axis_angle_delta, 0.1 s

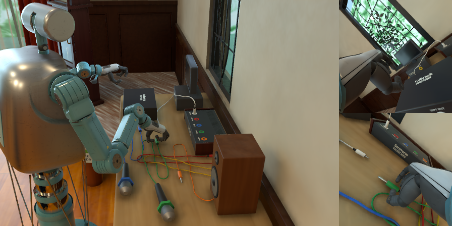R 483 -158 6, 7 11 -99, 86 -51 0, 15, tips 17 26 106, 17 68 107, 6 43 74. L 545 232 193, 64 -17 -75, -72 19 -67, 14, tips 17 -27 106, 17 -67 108, 6 -43 74. Base. Camera -312 -1253 862, 55 70 -46, 79 -62 1

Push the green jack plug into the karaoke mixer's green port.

right position: 0.1 0.2 -0.9; rotation: 0.43 -0.01 0.90 0.3; gripper: 0.9; thumb: 0.0 0.5 0.0; index: 0.0 -0.4 0.0; middle: 0.0 0.0 0.0
left position: 0.0 0.0 0.0; gripper: 1.3; thumb: 0.0 0.0 0.0; index: 0.0 0.0 0.0; middle: 0.0 0.0 0.0
base: 0.0 0.0 0.0
